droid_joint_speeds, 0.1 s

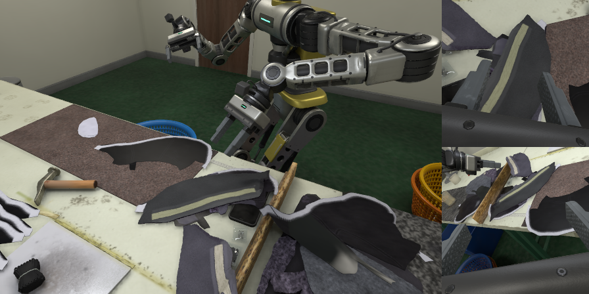R joints 26 30 -15 118 -86 72 -17, 407 -52 1024, 13 95 -29, 92 -23 -32, 110. L joints 76 101 -92 132 -140 51 67, 404 425 933, 69 18 -70, 26 -97 0, 55. Torso joints 383. Camera 567 938 1314, -24 -77 -59, -96 29 1

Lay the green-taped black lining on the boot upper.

[0.00, 0.00, 0.00, -0.01, 0.00, 0.00, 0.00, 0.00, 0.00, -0.04, -0.02, 0.01, -0.11, 0.07, 0.14, 0.50, 0.000]
